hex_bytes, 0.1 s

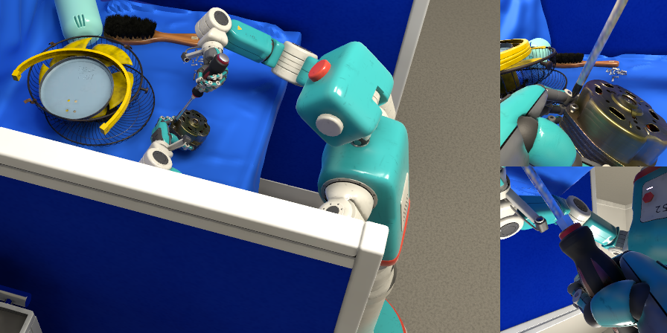R -47 1247 1091, -49 -29 -82, 66 49 -57, 0, tips 10 32 77, 14 32 80, 3 25 76, -8 31 78, -18 31 71. L -88 1410 1103, 59 61 53, 55 19 -82, 63, tips 10 15 78, 14 -66 83, 2 -67 83, -8 -67 81, -18 -62 70. Camera 1457, 4 81 58, 100 -4 0

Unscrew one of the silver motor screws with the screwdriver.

80E7B17F2A43864834FEA8008008008008008008008008008008008008008008008008008008008008001BF800800800800800800800800800800800800800800800
